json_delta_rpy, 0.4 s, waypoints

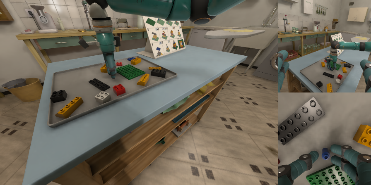R 494 -242 807, 3 -3 -100, 89 -45 4, 21, tips 0 -19 145, 12 19 147, -12 19 147. L 378 175 1136, 46 -89 -7, -89 -46 4, 126, tips 0 75 145, 12 -74 147, -12 -74 147. Base. Head -46 38. Camera 163 -62 981, 55 -57 -61, -72 -70 0

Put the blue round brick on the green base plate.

{"right": {"position": {"x": 0.0, "y": 0.1, "z": 0.2}, "rotation": {"roll": -0.3, "pitch": 0.3, "yaw": -0.5}, "grip": 0.06, "thumb": {"thumb_x": 0.0, "thumb_y": 7.3, "thumb_z": -0.1}, "index": {"index_x": 0.0, "index_y": -8.0, "index_z": -0.1}, "middle": {"middle_x": 0.0, "middle_y": -8.0, "middle_z": -0.1}}, "left": {"position": {"x": 0.4, "y": 0.3, "z": -0.1}, "rotation": {"roll": 0.1, "pitch": 0.1, "yaw": -0.3}}}
